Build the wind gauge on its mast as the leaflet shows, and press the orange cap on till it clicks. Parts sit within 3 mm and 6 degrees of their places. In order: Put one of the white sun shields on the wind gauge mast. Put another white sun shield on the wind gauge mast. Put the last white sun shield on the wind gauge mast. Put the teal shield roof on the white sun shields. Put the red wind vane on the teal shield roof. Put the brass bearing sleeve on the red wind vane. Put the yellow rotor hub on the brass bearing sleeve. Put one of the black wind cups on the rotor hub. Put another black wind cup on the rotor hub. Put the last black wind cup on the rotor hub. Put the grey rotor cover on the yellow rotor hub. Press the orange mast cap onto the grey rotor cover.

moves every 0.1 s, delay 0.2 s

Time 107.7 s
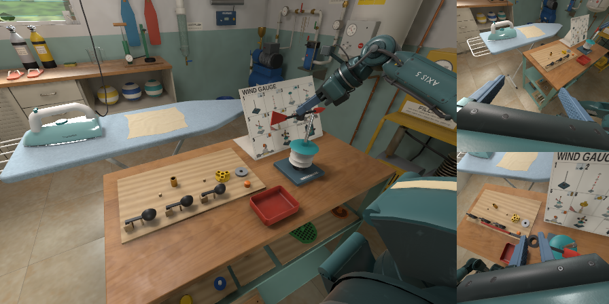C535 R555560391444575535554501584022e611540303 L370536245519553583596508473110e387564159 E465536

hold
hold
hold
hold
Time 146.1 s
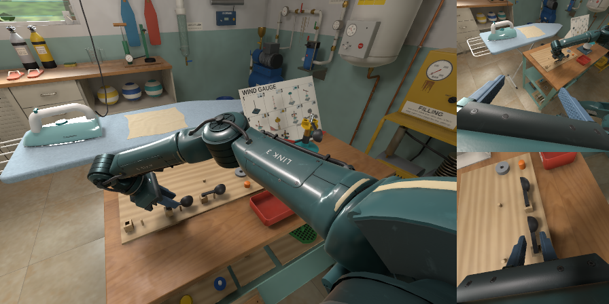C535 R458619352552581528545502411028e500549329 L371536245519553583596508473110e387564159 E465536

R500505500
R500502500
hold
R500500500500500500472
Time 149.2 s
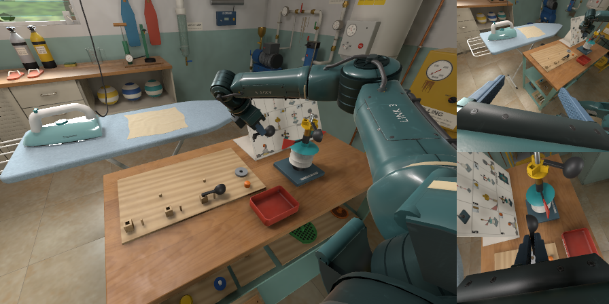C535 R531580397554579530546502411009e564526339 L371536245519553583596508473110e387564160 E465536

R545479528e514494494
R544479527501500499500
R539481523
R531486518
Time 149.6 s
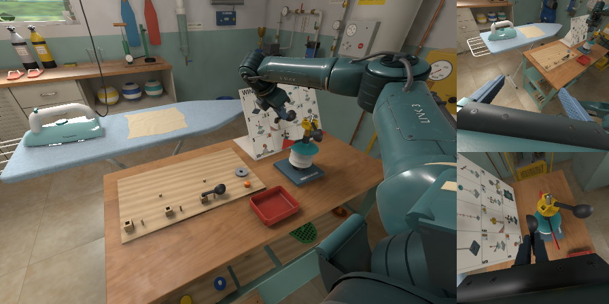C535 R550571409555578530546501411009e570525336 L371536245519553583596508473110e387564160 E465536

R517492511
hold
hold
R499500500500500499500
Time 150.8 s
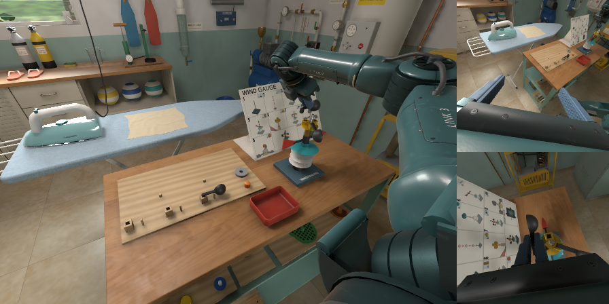C535 R573568411555576533549502413009e584528330 L370536245519553583596508473110e387564160 E465536

R508509497
R503509499
R501508500
R500507500
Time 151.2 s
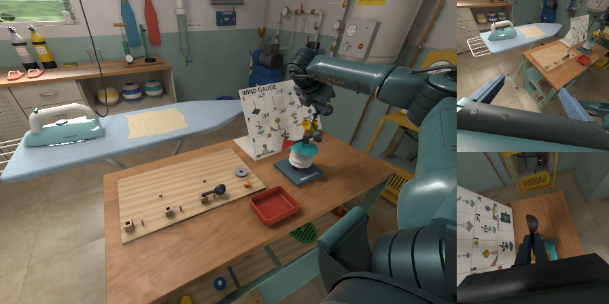C535 R578571409555576534550502413009e589530327 L371536245519553583596508473110e387564160 E465536

R500505500
hold
hold
hold
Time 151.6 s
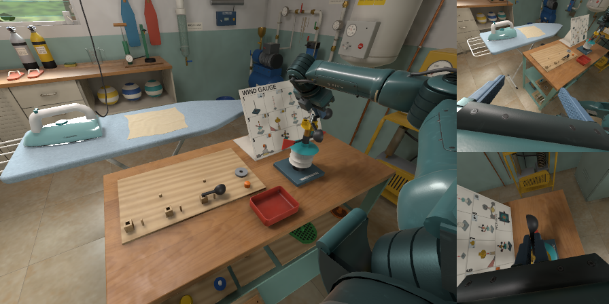C535 R578573409555576534550502413009e589531327 L371536245519553582596508473110e387564160 E465536

hold
R500502500
R500504500500502500500
R500506499500503500500
R500505499
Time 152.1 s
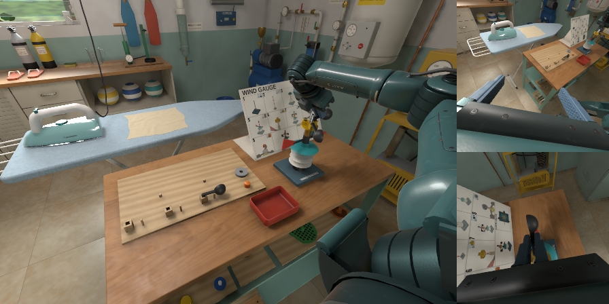C535 R578574409556576533549502413009e588531328 L371536245519553583596508473110e387564160 E465536

R500503500500501500500
hold
hold
hold
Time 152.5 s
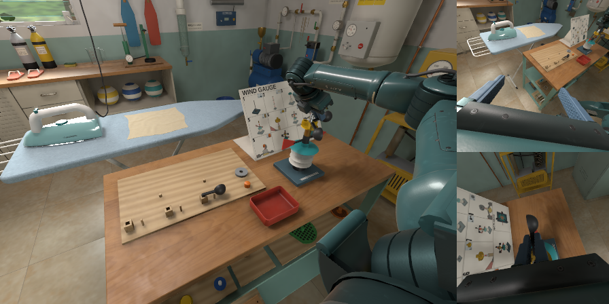C535 R578576409556576532547502412009e588531328 L371536245519553583596508473110e387564160 E465536

R501501500500500500519
hold
hold
hold
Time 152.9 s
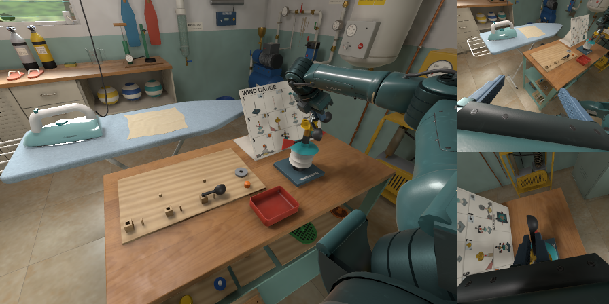C535 R578576409556576532547502412020e588531328 L371536245519553582596508473110e387564160 E465536

hold
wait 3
R497485498
R493470497
R485460493e495486501
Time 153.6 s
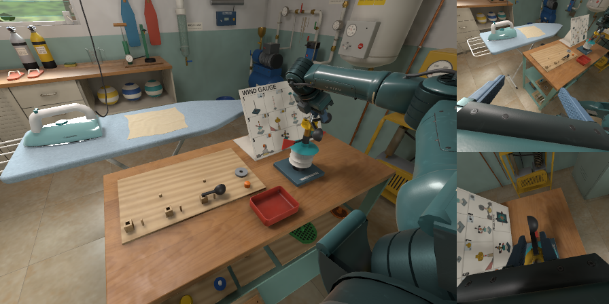C535 R578576409556576532547502412028e588531328 L371536245519553582596508473110e387564160 E465536

R478464489e493483501
R467485485e491490504
R459510481e489498507
R455524480e486500509
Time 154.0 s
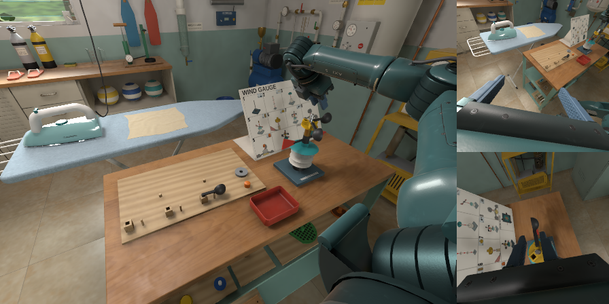C535 R571561406556576533547503412028e586525329 L371536245519553582596508473110e387564160 E465536

R455527480
R455527479499501500500
R455527479
R454527479
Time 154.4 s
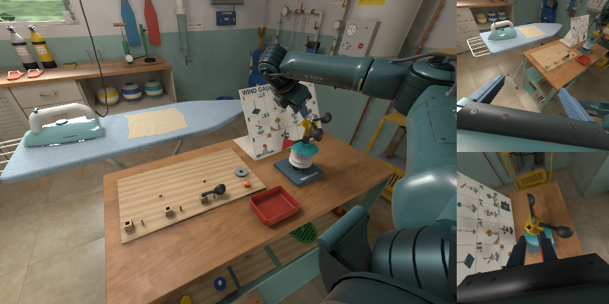C535 R552570397556576532547502412028e579526333 L371536245519553582596508473110e387564160 E465536

R454527480
R455526480499500501500e468502512
R455526480e466502511
R455526479
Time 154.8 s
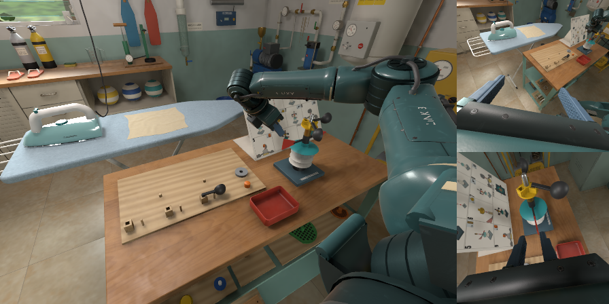C535 R531583387557576531546501411028e567527338 L371536245519553582596508473110e387564160 E465536

R455527479
R455527480499500501500
R455527480
R455527479
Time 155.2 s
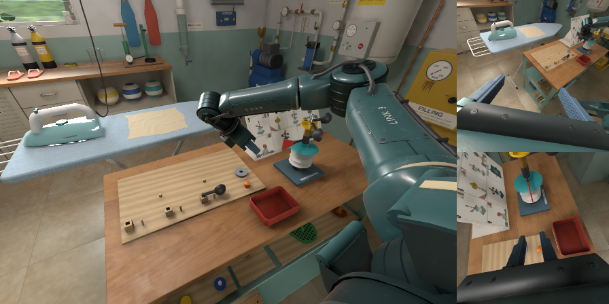C535 R512594378556577530546501411028e551531342 L371536245519553582596508473110e387564160 E465536

R455527479
R455526479
R456526480499500501500e454514494
R462523483e462513493
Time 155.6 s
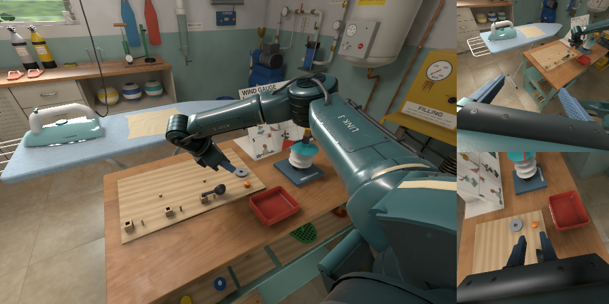C535 R493606370556577529546501411028e533537342 L371536245519553582596508473110e387564160 E465536

R470518486
R483510492
hold
hold
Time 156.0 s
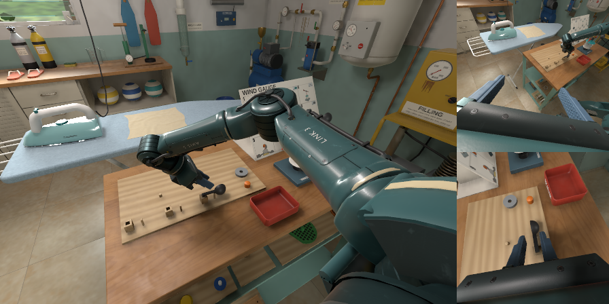C535 R481613364556578529546500411028e520542339 L371536245519553582596508473110e387564160 E465536

hold
hold
R506509503
R512517505501500500500
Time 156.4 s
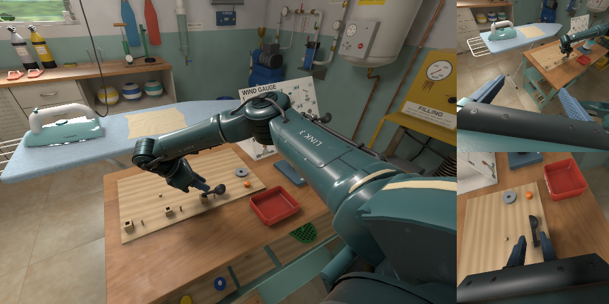C535 R480613364555578529546500411028e520542339 L371536245519553582596508473110e387564160 E465536

R512519505
R506513503
R502510501
R500509500
